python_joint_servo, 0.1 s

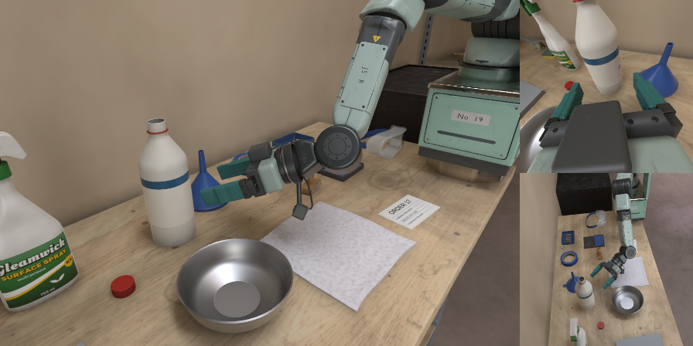R joints -74 74 11 74 -125 57 148, 266 650 121, 78 54 -32, 56 -83 -3, 94. Camera -161 981 402, 62 -65 -44, -73 -69 -2
arm.servo_j([-1.294, 1.300, 0.191, 1.284, -2.188, 0.999, 2.579])
arm.gripper.move(0.094)

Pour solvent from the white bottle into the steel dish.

arm.servo_j([-1.310, 1.352, 0.149, 1.251, -2.272, 1.042, 2.630])
